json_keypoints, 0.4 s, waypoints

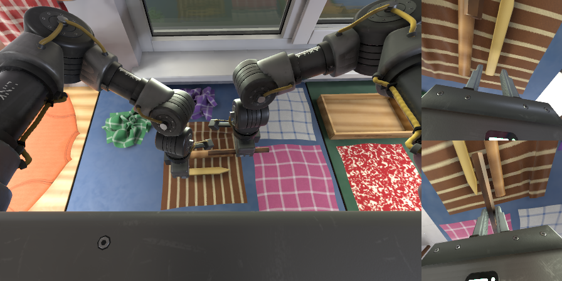R 404 -93 864, 0 0 -100, 100 5 0, 17. L 356 87 824, 0 0 -100, -100 -5 0, 39. Base. Head 0 62. Camera 115 0 1474, 47 0 -88, 0 -100 0
{"right": {"points": [403.7, -92.7, 983.9, 385.3, -93.6, 863.9, 422.1, -91.6, 863.9]}, "left": {"points": [355.2, 87.3, 943.8, 326.0, 85.5, 823.8, 385.1, 88.4, 823.9]}, "base": [0.0, 0.0, 0.000], "head": [-0.001, 1.081]}

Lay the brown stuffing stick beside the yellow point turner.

{"right": {"points": [403.7, -92.7, 984.0, 386.9, -93.4, 864.0, 420.6, -91.6, 864.1]}, "left": {"points": [371.5, 129.9, 965.6, 342.2, 128.2, 845.5, 401.3, 131.2, 845.6]}, "head": [-0.004, 1.082]}
